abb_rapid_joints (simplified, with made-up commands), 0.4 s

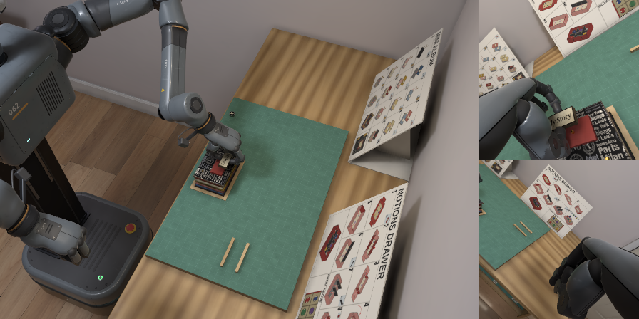R joints 73 126 -66 126 -71 52 -168, 439 -301 287, 0 0 -100, 99 17 0, 0, tips 23 44 80, 23 47 124, 6 44 75, -13 41 66. L joints 88 69 -104 121 45 -63 102, 586 163 100, 0 1 -100, -97 -24 0, 11, tips 17 -27 107, 25 -64 109, 6 -45 64, -13 -42 57. Torso joints 637. Base. Camera 920 -566 1205, -22 55 -81, 93 38 0
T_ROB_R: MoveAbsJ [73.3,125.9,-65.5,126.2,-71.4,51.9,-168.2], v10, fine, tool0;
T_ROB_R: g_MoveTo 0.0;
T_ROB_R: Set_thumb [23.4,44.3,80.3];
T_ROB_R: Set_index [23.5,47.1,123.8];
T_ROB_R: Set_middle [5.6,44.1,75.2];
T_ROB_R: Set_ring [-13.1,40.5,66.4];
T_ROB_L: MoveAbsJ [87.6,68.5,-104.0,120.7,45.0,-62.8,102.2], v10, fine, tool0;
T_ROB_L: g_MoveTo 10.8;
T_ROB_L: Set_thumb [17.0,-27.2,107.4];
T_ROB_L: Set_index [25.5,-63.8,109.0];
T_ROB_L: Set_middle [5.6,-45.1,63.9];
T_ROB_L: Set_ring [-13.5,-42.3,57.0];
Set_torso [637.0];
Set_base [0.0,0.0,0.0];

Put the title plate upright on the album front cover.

T_ROB_R: MoveAbsJ [73.3,126.0,-65.5,126.2,-71.4,51.9,-168.1], v10, fine, tool0;
T_ROB_R: g_MoveTo 0.5;
T_ROB_R: Set_thumb [23.4,44.6,80.0];
T_ROB_R: Set_index [23.5,46.3,123.9];
T_ROB_R: Set_middle [5.6,43.9,75.5];
T_ROB_R: Set_ring [-12.9,40.5,66.3];
T_ROB_L: MoveAbsJ [86.6,68.8,-104.3,122.7,41.4,-63.9,105.1], v30, fine, tool0;
T_ROB_L: g_MoveTo 0.0;
T_ROB_L: Set_thumb [17.4,-33.3,104.9];
T_ROB_L: Set_index [24.5,-55.6,105.3];
T_ROB_L: Set_middle [5.6,-45.1,63.8];
T_ROB_L: Set_ring [-13.4,-42.4,56.9];
